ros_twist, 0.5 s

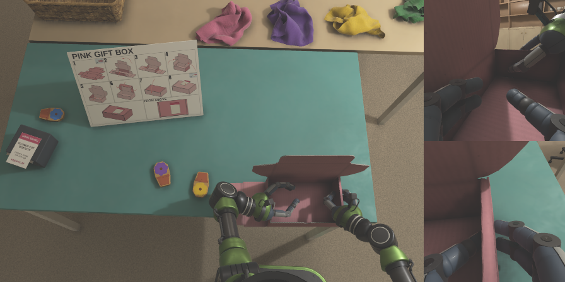R 444 -112 39, 75 -1 -66, 2 -100 4, 3, tips 0 -14 142, 12 6 145, -12 6 145. L 426 50 74, 41 -90 -17, -91 -38 -17, 28, tips 0 23 145, 12 -22 146, -12 -22 146. Base. Camera 131 296 1309, 36 2 -93, 4 -100 0

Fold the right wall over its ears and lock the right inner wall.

right_twist: {linear: {x: 0.000, y: -0.001, z: 0.003}, angular: {x: 0.11, y: 0.01, z: 0.00}}
right_gripper: {position: 0.000}
right_thumb: {thumb_x: 0.000, thumb_y: -0.015, thumb_z: 0.011}
right_index: {index_x: 0.000, index_y: 0.012, index_z: 0.010}
right_middle: {middle_x: 0.000, middle_y: 0.012, middle_z: 0.009}
left_twist: {linear: {x: 0.001, y: -0.001, z: 0.001}, angular: {x: 0.00, y: 0.00, z: 0.00}}
left_gripper: {position: 0.028}
left_thumb: {thumb_x: 0.000, thumb_y: 0.000, thumb_z: 0.000}
left_index: {index_x: 0.000, index_y: 0.000, index_z: 0.000}
left_middle: {middle_x: 0.000, middle_y: 0.000, middle_z: 0.000}
cmd_vel: {linear: {x: 0.000, y: 0.000}, angular: {z: 0.000}}
